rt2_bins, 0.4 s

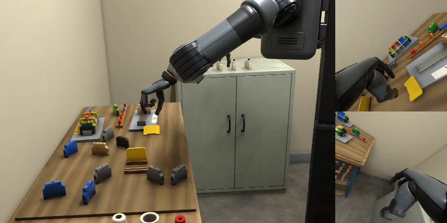R 419 -482 171, 0 -1 -100, 100 0 0, 47, tips 16 3 123, 27 89 125, 6 44 75, -13 40 67. L 531 141 107, 5 15 -99, -88 -46 -12, 16, tips 17 -23 123, 25 -68 125, 6 -44 75, -13 -40 67. Base. Camera -36 1286 546, 38 -87 -33, -92 -38 -5

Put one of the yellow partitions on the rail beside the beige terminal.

0 128 128 128 128 128 128 131 128 128 128 128 128 128 128 128 128 128 128 128 128 128 128 128 128 128 236 128 125 128 128 133 128 128 128 128 128 128 128 128 128 128
